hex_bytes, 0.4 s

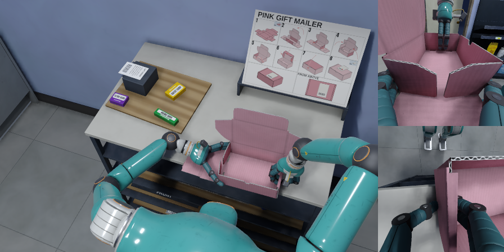R 231 1250 670, -20 98 8, -91 -21 35, 5, tips 0 -12 142, 12 10 143, -12 10 143. L 48 1252 743, 90 27 -33, -35 0 -94, 126, tips 0 85 140, 12 -87 139, -12 -84 141. Base. Camera 2129, -6 80 60, 100 8 0

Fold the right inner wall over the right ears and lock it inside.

7F87E181296D7FF800FFF8008407F18007E27F88007E27FB8008008008008008000008007FB7FB80080080080080C806800800800
